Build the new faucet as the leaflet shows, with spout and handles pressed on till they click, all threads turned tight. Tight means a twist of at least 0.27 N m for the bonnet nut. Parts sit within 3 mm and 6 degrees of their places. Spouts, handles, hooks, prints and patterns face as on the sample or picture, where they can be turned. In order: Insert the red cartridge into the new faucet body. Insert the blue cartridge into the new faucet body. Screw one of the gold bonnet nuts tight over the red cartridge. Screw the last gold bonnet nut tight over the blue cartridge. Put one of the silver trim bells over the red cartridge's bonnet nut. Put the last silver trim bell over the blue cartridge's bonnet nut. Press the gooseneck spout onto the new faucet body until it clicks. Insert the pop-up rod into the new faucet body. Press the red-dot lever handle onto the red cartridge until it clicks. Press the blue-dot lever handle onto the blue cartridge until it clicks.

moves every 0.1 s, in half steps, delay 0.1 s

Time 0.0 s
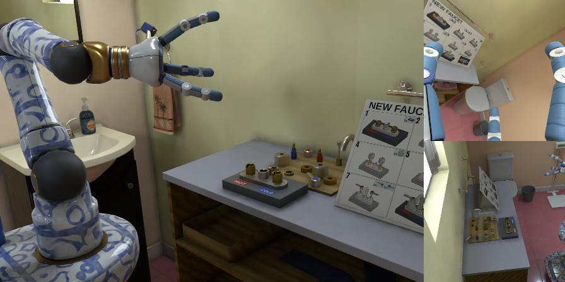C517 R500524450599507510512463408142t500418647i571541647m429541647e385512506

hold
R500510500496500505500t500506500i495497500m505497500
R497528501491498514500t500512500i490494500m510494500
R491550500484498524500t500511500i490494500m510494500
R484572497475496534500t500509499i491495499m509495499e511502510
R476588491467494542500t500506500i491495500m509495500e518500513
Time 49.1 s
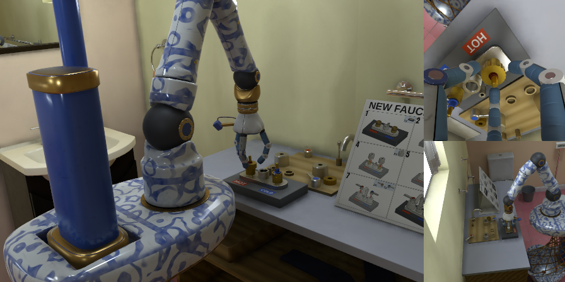C517 R523611554499600500523500597045t500469646i527515646m474516647e497485509

R500500500500388500500
R501500498500386500500
R501500498501386498500
R500498500503388499500
R500498500500390500500
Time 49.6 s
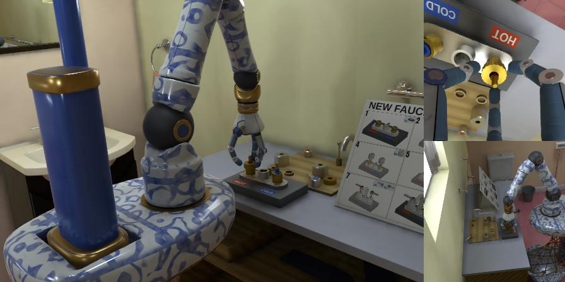C517 R523611554499600500426499567045t500469646i527515646m474516647e503485505

R500500500500388500500
R500502500500388500500
R501500498500388500500
R500498500500388500500
R500500500500386500500
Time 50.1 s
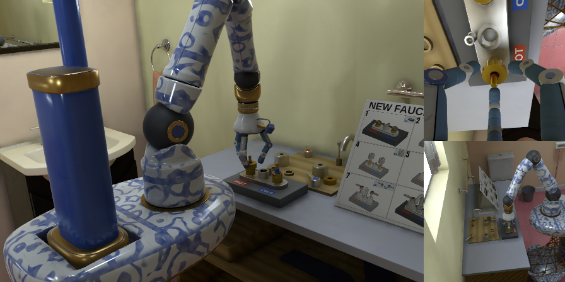C517 R523611554499600500405499468045t500469646i527515646m474516647e509487501

R501504498502388501500
R501506498502392501500
R500506500501412498500
R500506500501438498500
R500504500500468500500
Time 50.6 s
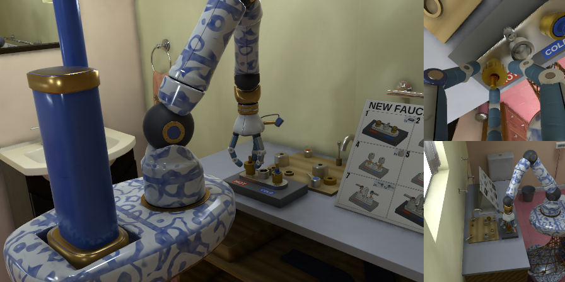C517 R523613554500600500464500407045t500469646i527515646m474516647e517490498

hold
R500500500500498500500
hold
hold
Rt500502500i498499500m502498500
Rt500505500i496498500m504497500
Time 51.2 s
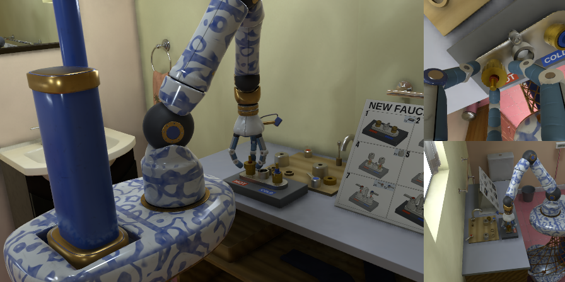C517 R523613554500600500469500405045t500469646i526515646m474515647e517490498

Rm504497500
Rt500505500i496498500m505497500
Rt500505500i496498500m505497500
Rt500499500i496498500m501500500
Rt500503499i496498499m506497498
R500500500t500512495i486492493m516491492
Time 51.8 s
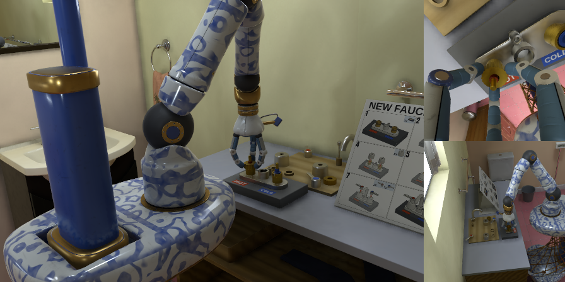C517 R523613554500600500468500405034t500475647i522512647m478513647e517490498

Rt500517493i481489490m521488489
hold
R500498500500504500500
R500500500502526501500t500514494
R500500500502554501500
R500500500500582500500
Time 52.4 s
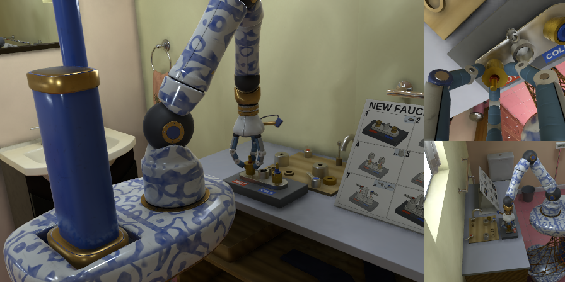C517 R523613554499600501443500418032t500476646i521511646m479512646e516490499

R500500500500602500500t500515493i480490489m520488489
R500500500500610500500t500517492i477488488m523487487
R500500500500614500500t500520491i475487486m525486486
R500500500500614500500t500520490i474486485m526486484
R500500500500614500500
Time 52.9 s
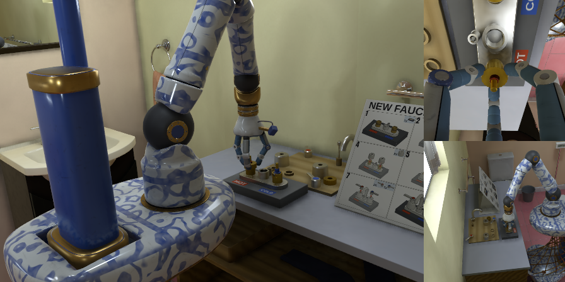C517 R523613554500600501400500498031t500477646i521512646m479511646e508487503

R500500500500612500500
R500500500500614500500
R497500501498612499500
R497500501498612499500
R497500501500612500500
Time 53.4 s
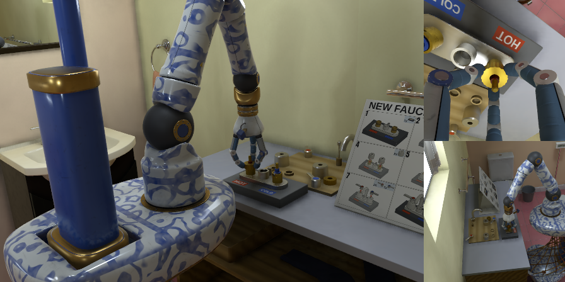C517 R523613554501600499449501586031t500476646i521512646m479511646e501486508

R497500501500614500500
R497500501500614500500
R497500501500612500500i475486485m527488485
R497500501500614500500
R497500501500612500500
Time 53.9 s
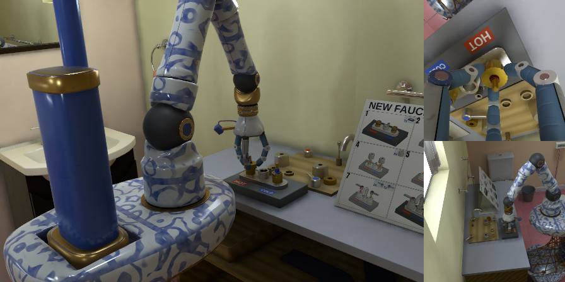C517 R523613553500600499552501585031t500476646i521512646m479511646e496486512

R496500503500612500500
R496500503500612500500
R498500504499612502500
R498500504499612502500
R498500504500612500500
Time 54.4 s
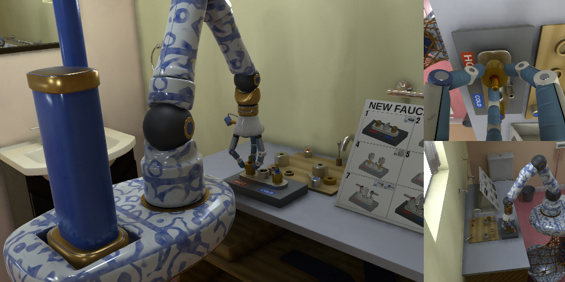C517 R523613553499600499600501496031t500477645i520512646m479511646e491486515

R498502504500614500500
R499502502500612500500
R499502502499612502500
R499502502499612502500
R499502502500614500500
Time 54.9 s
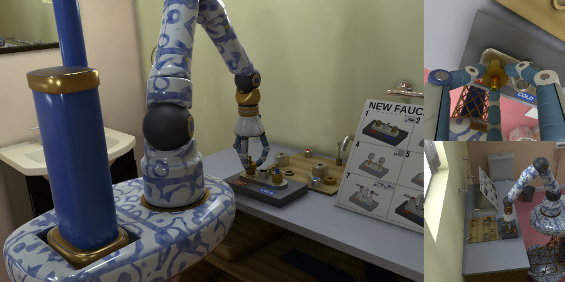C517 R523613554499600500544500410031t500478645i521512646m479512646e485487519

R497502501500612500500
R497502501499612502500
R497502501499612502500
R497502501497608501500e466514526
R497502501497588501500
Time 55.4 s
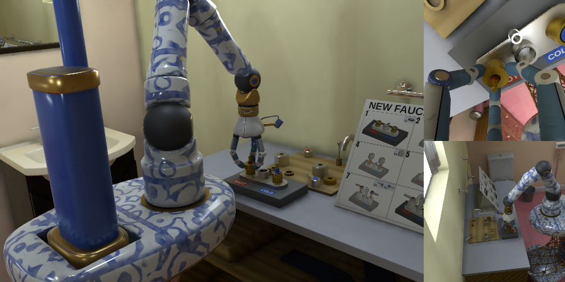C517 R523613554499600500445500417031t500477645i522512646m481512646e478489524

R497502501500562500500e475512519
R498502499500532500500
hold
hold
R498500499t500514494i478490489m519489490
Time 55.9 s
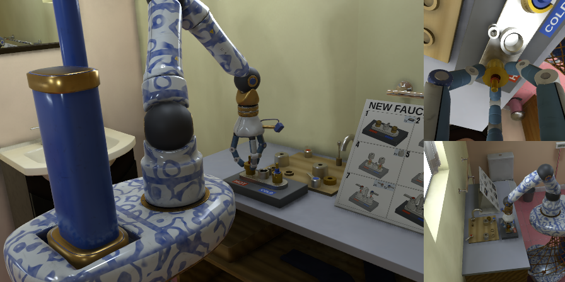C517 R524613554500600500422500437031t500477645i523511646m481513646e474491527

R500500500t500505498i492496497m507496497
R500498500t500499500i501500500m500501500
R500494500500494500500t500499500i501500500m499501500
R500492500500474500500t500499500i501501500m499501500
R500492500502448501500t500498500i501501500m499501500
R500496500502418501500t500497500i502501500m497501500
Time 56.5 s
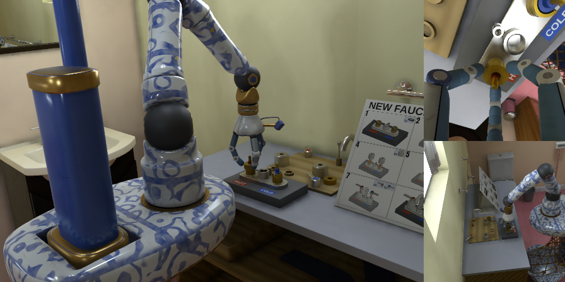C517 R523612554500600500437500422036t500475646i525513646m479514646e476489525

R500498500500398500500
R498498499501390498500
R499498497501388498500t500498500m497501500
R501500498500390500500i500501500m497501500
R500500500500390500500t500498501
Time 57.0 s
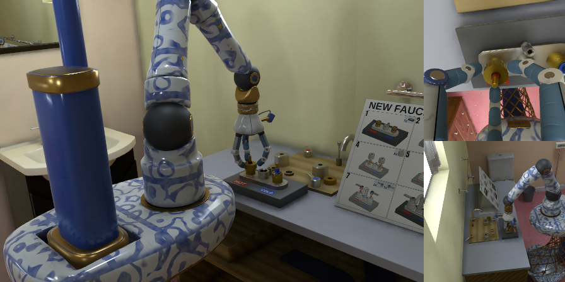C517 R523612554499600500533500406043t500471646i527514646m475515647e483487520

R500500500502388501500t500498501i500501500m498500500
R500498500502388501500i500501500
R500498500500388500500
R498500499500388500500
R501500498500388500500
